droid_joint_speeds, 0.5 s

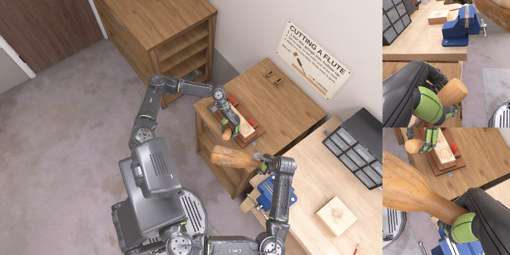R joints 86 25 -71 85 92 -91 13, 475 -55 1072, -40 -17 -90, 56 73 -39, 0, tips 13 47 120, 21 45 123, 4 44 122, -12 46 118, -27 50 108. L joints 66 61 -72 96 117 -58 -20, 451 197 978, -33 -32 -89, -65 76 -4, 32, tips 15 -22 124, 20 -70 125, 3 -69 125, -13 -64 122, -27 -66 109. Torso joints 464. Base. Camera 95 -264 2278, 14 39 -91, 93 -38 -2

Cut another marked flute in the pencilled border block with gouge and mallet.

[0.00, -0.01, 0.00, -0.01, 0.01, 0.00, -0.02, 1.00, 0.000, 0.000, 0.000, 0.000, 0.000, 0.000, 0.000, 0.000, 0.000, 0.000, 0.000, 0.000, 0.000, 0.000, 0.000, 0.01, -0.01, 0.01, -0.01, 0.00, -0.01, 0.00, 0.82, 0.000, 0.000, 0.000, 0.000, 0.000, 0.000, 0.000, 0.000, 0.000, 0.000, 0.001, 0.000, 0.000, 0.000, 0.000, 0.000, 0.000, 0.000, 0.000]
